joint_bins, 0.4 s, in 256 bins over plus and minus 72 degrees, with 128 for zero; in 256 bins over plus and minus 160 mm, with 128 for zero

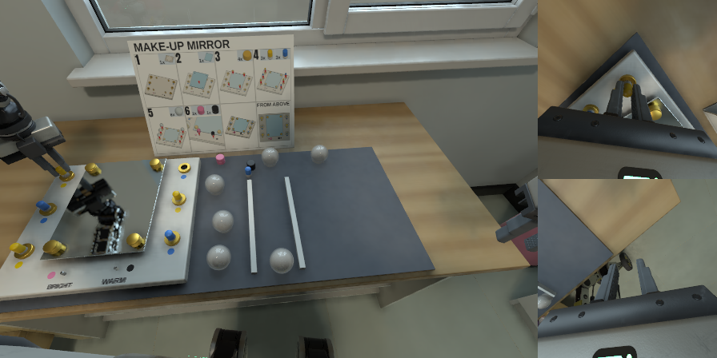R joints 96 94 -103 126 86 -85 50, 301 -384 155, 0 0 -100, -30 -96 0, 30. L joints 61 65 -68 55 -98 79 -145, 451 559 67, -1 0 -100, 72 -69 -1, 14. Torso joints 403. Base. Head 5 52. Camera 115 6 509, 61 5 -79, 8 -100 0

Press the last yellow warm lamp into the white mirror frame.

128 127 128 128 128 128 129 70 126 124 128 121 129 124 124 0 128 128 128 128 128 128
